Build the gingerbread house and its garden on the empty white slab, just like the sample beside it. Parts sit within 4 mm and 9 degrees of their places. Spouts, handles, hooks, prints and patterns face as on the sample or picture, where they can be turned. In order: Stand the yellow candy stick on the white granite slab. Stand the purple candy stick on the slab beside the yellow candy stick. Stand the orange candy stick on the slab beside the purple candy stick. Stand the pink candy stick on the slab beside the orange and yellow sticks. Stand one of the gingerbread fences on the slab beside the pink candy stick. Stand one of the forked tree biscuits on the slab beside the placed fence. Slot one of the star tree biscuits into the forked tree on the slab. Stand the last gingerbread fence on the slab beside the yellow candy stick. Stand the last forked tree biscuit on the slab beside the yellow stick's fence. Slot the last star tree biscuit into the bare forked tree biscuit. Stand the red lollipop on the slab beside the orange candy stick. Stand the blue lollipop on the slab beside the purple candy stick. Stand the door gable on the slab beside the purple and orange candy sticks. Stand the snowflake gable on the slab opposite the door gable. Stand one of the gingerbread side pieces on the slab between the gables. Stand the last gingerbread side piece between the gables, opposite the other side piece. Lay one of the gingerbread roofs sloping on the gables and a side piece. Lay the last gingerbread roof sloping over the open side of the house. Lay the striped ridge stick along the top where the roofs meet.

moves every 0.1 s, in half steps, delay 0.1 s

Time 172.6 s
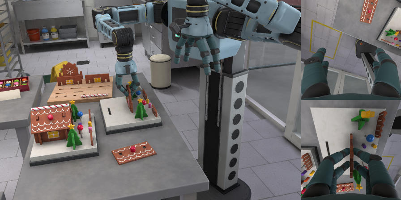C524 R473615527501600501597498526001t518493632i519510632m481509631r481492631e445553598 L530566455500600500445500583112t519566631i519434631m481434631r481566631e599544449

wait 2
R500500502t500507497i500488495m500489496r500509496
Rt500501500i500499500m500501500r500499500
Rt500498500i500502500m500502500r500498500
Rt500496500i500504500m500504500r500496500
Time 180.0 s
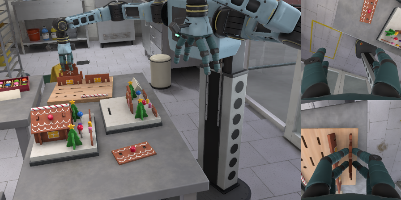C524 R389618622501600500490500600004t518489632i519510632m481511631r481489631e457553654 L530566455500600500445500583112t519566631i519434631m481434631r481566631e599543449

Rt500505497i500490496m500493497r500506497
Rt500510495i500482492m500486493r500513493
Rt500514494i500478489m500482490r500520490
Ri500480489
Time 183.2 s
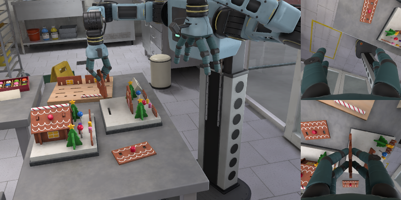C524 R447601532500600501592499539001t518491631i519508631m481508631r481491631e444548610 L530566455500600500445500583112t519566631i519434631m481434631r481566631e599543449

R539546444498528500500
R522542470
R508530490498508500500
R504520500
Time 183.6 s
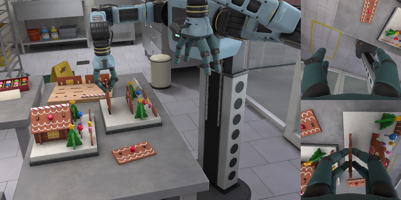C524 R453608522500600501597500525001t518491631i519508631m481508631r481491631e445551598 L530566455500600500445500583112t519566631i519434631m481434631r481566631e599543449

Ri500480490m500482490
R500504502
hold
hold
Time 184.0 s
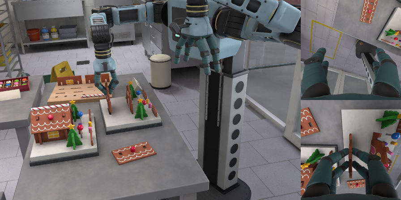C524 R453610522501600500597499524001t518491631i519508631m481508631r481491631e445552598 L530566455500600500445500583112t519566631i519434631m481434631r481566631e599543449

hold
hold
hold
R500498504
R500498506
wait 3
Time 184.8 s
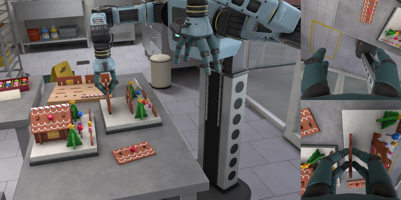C524 R453610522501600500597500524001t518491631i519508631m481508631r481491631e445552598 L530566455500600500445500583112t519566631i519434631m481434631r481566631e599543449

hold
R500500502
R502504504500500502500
R502506504
R502510504
R502510504500500502500
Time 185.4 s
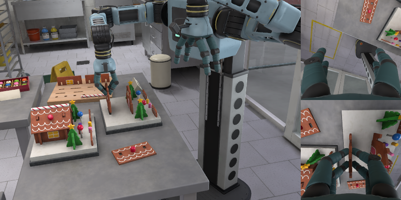C524 R453611522500600500597500524001t518491631i519508631m481508631r481491631e445552598 L530566455500600500445500583112t519566631i519434631m481434631r481566631e599543449

R500512504
R500512504
R500512502
R500514502
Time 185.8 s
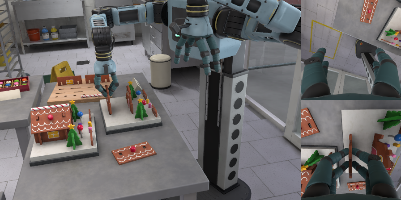C524 R453613522499600500597501524001t518491631i519508632m481508631r481491631e445553598 L530566455500600500445500583112t519566631i519434631m481434631r481566631e599543449

R500514502
R500512504
R502512504
R502510504
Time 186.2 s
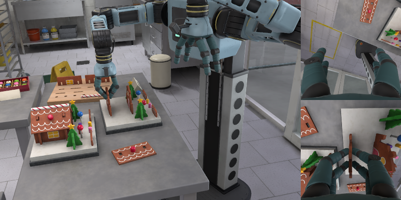C524 R453615522499600500597501524001t518491631i519508632m481508631r481491631e445554598 L530566455500600500445500583112t519566631i519434631m481434631r481566631e599543449

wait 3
Rt500506498i500489496m500491496r500510496
Rt501500500i500501500m500500501r500499500
Rt500498500i500502500m500502500r500498500
Rt500496500i500504500m500504500r500496500
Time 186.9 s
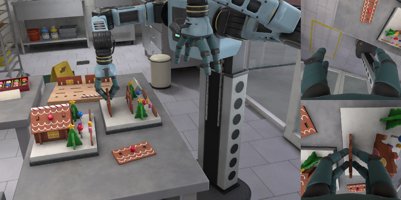C524 R453616522499600500597501524002t519490631i519509632m481509631r481490631e445555598 L530566455500600500445500583112t519566631i519434631m481434631r481566631e599543449

Rt500490500i500512499m500511499r500490500
Rt500488500i500513499m500512500r500488500
R500498502t500493500i500509499m500509500r500492500
hold
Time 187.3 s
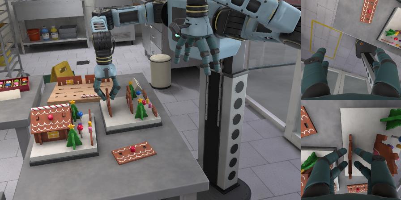C524 R453616522499600500597501524021t519481631i519518631m481518631r481482631e445555598 L530566455500600500445500583112t519566631i519434631m481434631r481566631e599543449

Ri500501500
hold
hold
hold
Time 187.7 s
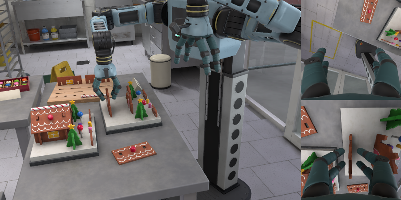C524 R453616522499600500597501524028t519478631i519522631m481522631r481478631e445555598 L530566455500600500445500583112t519566631i519434631m481434631r481566631e599543449

R500496502
R502492502
R502482502
R502472504
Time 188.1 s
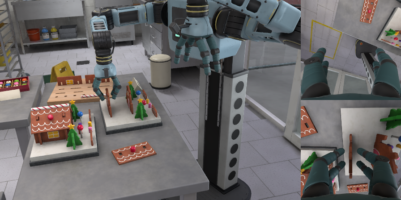C524 R453616522499600500597501524028t519478631i519522631m481522631r481478631e445555598 L530566455500600500445500583112t519566631i519434631m481434631r481566631e599543449

R500456504
R500442504
R500428502
R502418502
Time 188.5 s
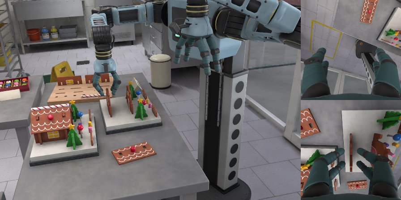C524 R453610522499600500597501524028t519478631i519522631m481522631r481478631e445552599 L530566455500600500445500583112t519566631i519434631m481434631r481566631e599543449

R496420510500496500500
R486432524500488500500
R468450548502478500500
R449464572502466500500
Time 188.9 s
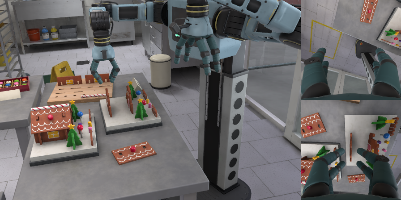C524 R453597523499600500596501526028t519478631i519522631m481522631r481478631e445547600 L530566455500600500445500583112t519566631i519434631m481434631r481566631e599543449

R433478595502458498500
R425488607500454498500
R421494611500452498500
R421500613500452500500e509504598
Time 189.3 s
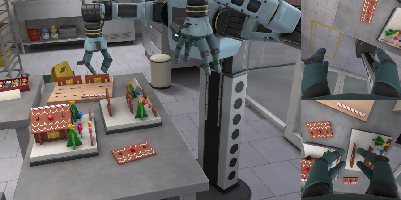C524 R443593536499600500589500546028t519478631i519522631m481522631r481478631e444546612 L530566455500600500445500583112t519566631i519434631m481434631r481566631e599543449

R421504613502452500500e515502596
R421508613502452502500
R421510611502452500500
R419512611502450500500
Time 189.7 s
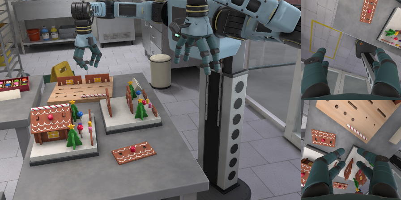C524 R430593554500600500574500568028t519478631i519522631m481522631r481478631e446547629 L530566455500600500445500583112t519566631i519434631m481434631r481566631e599543449

R421516611502450500500
R421518611500450502500
R421522611500452502500
R421526611500452502500
